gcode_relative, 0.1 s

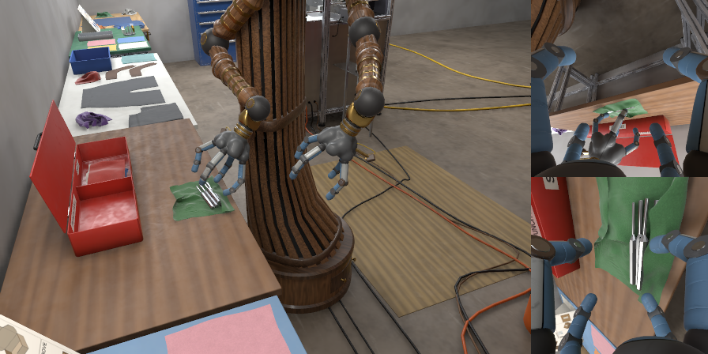R -54 -600 930, -39 -52 -76, 89 0 -45, 111, tips 0 -64 179, 68 0 179, 0 66 179, -68 0 179. L 272 -496 972, -49 -15 -86, 79 -50 -36, 160, tips 0 89 179, 90 0 179, 0 -90 179, -90 0 179. Base. Camera 654 -1505 1599, -42 75 -51, 88 47 -3

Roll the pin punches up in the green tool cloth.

T1 G91 G1 X0.4 Y0.4 Z-2.6 A0.9 B-0.4 C0.0 S102.4
T1 M100 (thumb) 0.0 1.0 0.0
T1 M100 (index) -1.4 0.0 0.0
T1 M100 (middle) 0.0 -1.4 0.0
T1 M100 (ring) 1.4 0.0 0.0
T2 G91 G1 X0.0 Y0.0 Z0.0 A0.0 B0.0 C0.0 S159.5
